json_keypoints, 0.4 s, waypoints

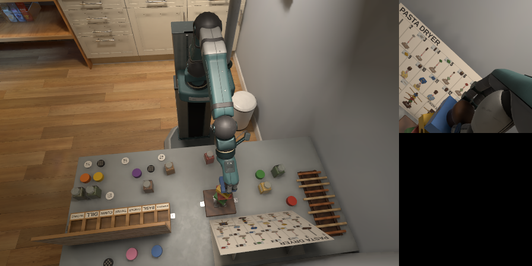R 660 47 337, 0 3 -100, 100 2 0, 22, tips 11 27 123, 22 65 125, 4 63 124. Base. Camera 896 -115 1115, -50 9 -86, 11 99 3
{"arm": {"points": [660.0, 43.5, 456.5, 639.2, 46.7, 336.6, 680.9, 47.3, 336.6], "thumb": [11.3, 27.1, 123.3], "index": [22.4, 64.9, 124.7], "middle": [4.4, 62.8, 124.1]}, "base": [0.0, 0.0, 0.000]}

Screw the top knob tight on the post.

{"arm": {"points": [659.4, 32.3, 459.0, 647.9, 48.7, 340.0, 674.2, 45.7, 340.0], "thumb": [26.5, 62.2, 108.7], "index": [20.2, 42.6, 116.0], "middle": [4.8, 54.2, 120.4]}, "base": [0.0, 0.0, 0.001]}
